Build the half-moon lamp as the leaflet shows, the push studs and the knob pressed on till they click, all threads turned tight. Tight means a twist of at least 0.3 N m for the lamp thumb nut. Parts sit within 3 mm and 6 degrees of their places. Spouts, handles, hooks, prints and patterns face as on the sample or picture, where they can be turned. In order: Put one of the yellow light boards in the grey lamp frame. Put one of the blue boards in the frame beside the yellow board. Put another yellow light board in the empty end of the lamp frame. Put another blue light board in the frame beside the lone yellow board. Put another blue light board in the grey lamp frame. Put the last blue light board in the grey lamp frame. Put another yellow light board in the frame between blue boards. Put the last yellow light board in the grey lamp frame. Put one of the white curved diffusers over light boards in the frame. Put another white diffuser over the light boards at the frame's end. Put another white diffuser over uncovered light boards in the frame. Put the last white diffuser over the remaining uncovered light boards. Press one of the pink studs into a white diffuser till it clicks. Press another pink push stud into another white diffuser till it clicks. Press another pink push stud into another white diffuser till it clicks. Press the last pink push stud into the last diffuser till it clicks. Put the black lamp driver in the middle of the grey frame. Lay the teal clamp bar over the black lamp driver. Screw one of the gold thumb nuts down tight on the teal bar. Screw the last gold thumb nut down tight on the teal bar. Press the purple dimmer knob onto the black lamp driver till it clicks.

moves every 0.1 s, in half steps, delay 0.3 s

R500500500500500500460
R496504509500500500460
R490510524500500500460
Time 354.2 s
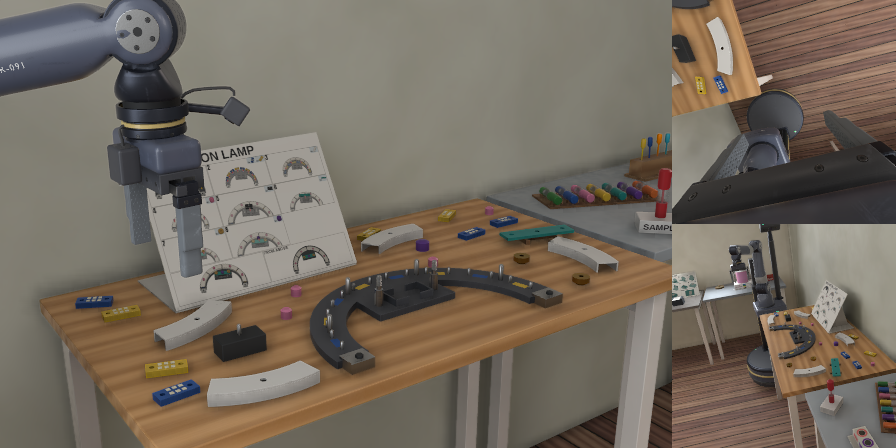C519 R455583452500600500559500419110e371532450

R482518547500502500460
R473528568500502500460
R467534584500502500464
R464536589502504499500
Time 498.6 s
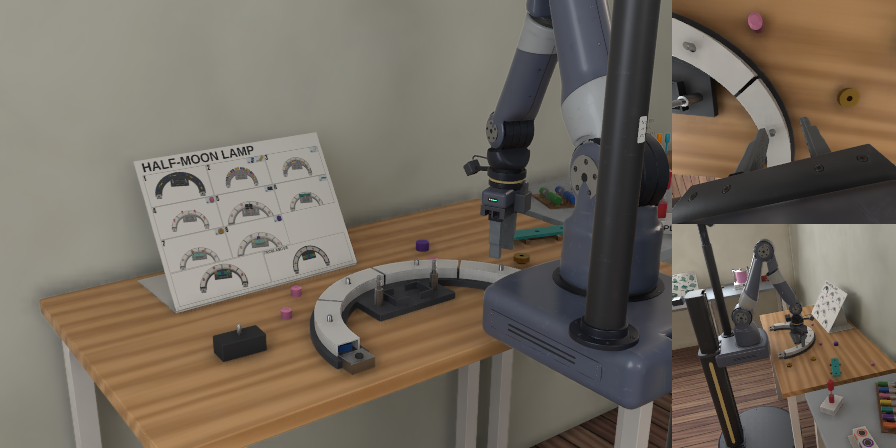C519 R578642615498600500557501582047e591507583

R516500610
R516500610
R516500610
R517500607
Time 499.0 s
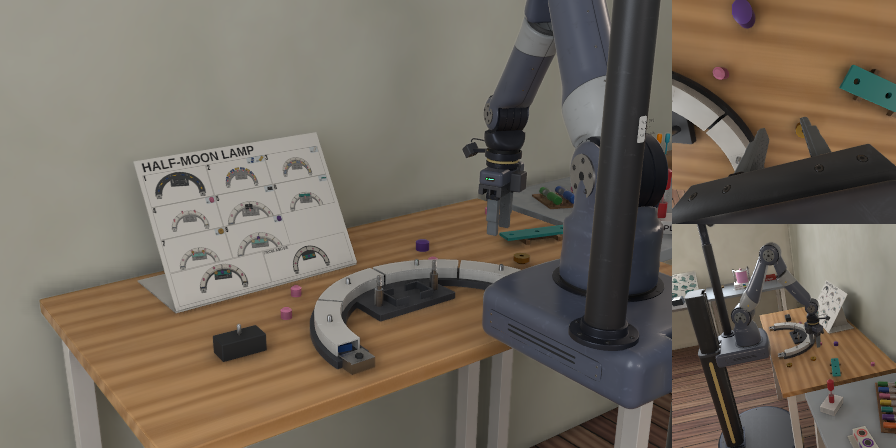C519 R581641640498600499557502582047e593513594

R515500608
R515500608501500498500
R516500610
R515500608
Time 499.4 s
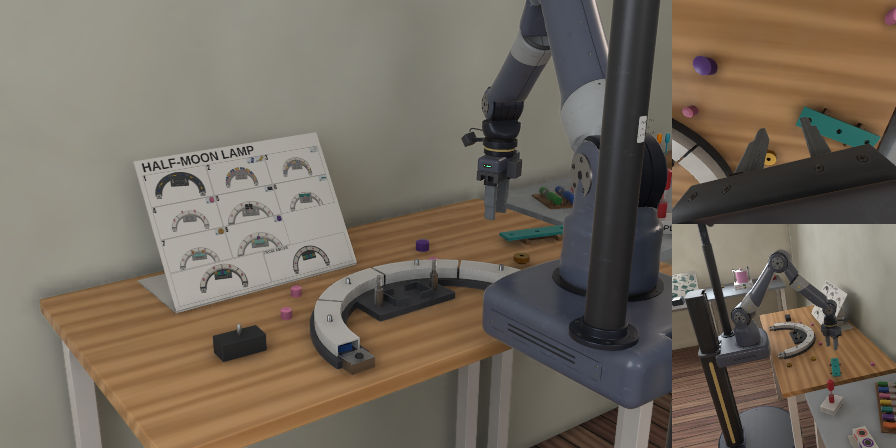C519 R584641664498600499557502582047e595523606

R516502610
R515504608
R516512603
R513520592
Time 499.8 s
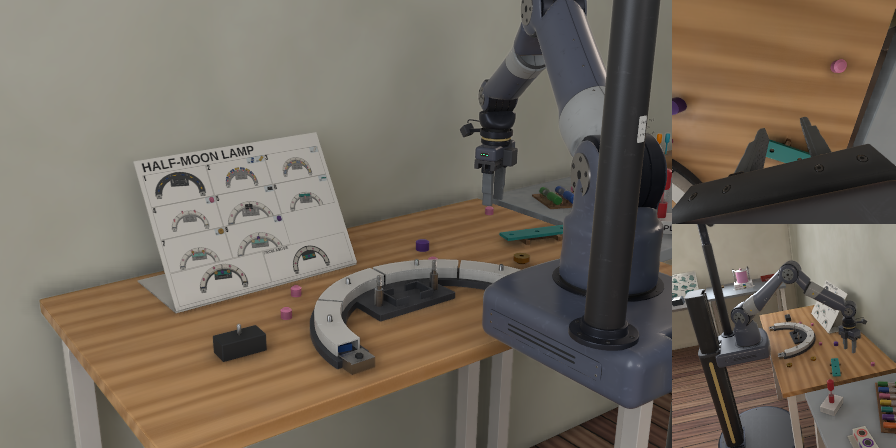C519 R587642689499600499557501582047e597538618

R507528562
R505528532
R503514512
R501502504
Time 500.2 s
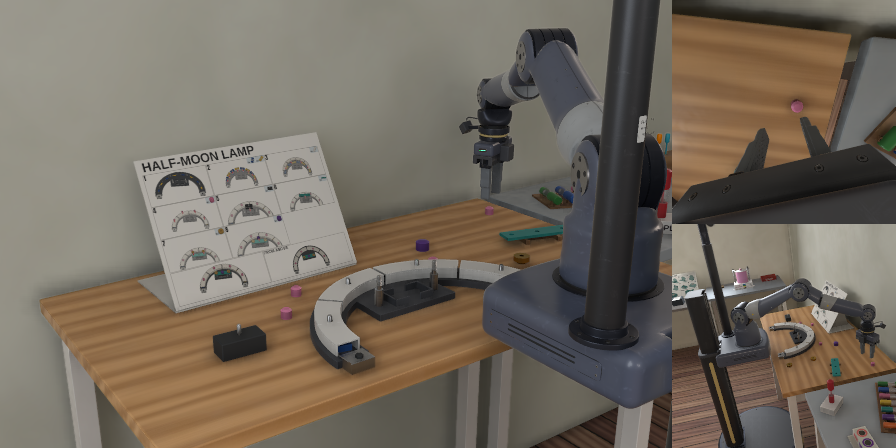C519 R590647708499600499556502582047e598561629

hold
hold
hold
hold
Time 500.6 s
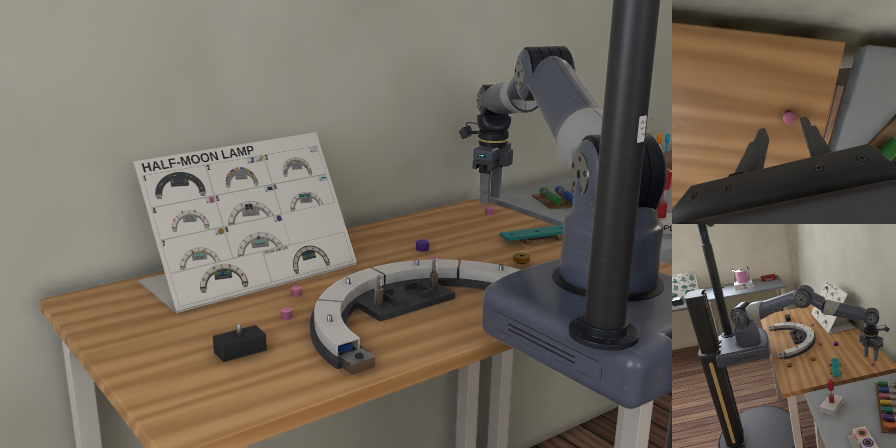C519 R590649710499600500557501582047e598564630

R499498496
hold
R499496498
hold
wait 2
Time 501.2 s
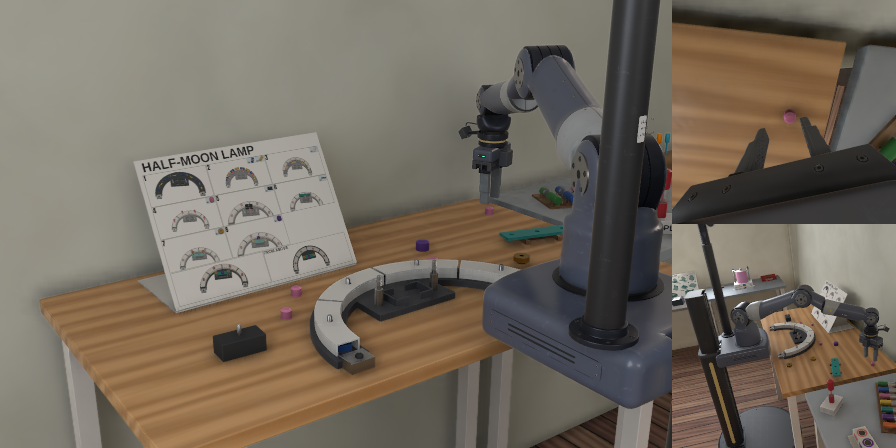C519 R590649709499600500557501582047e598564630

R496504495500500500516
R492510492
R492524494
R497536497
R499534498
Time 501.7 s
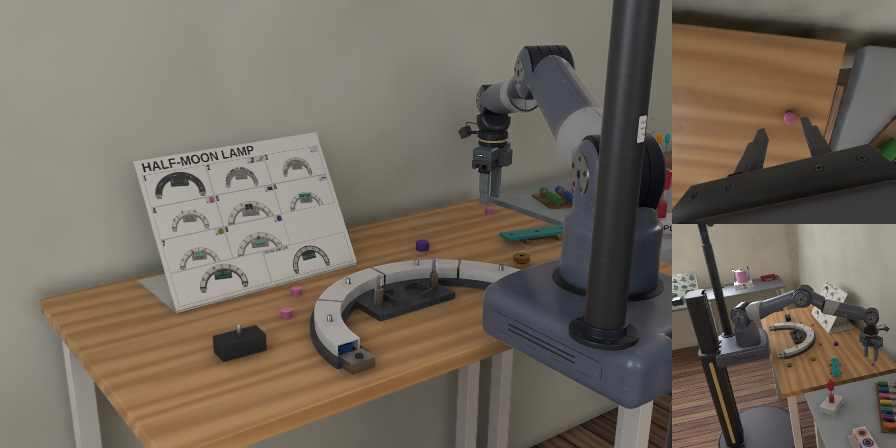C519 R589650709499600499557501582058e598563630

R499522498502500501500
R501510498
R501502498
hold
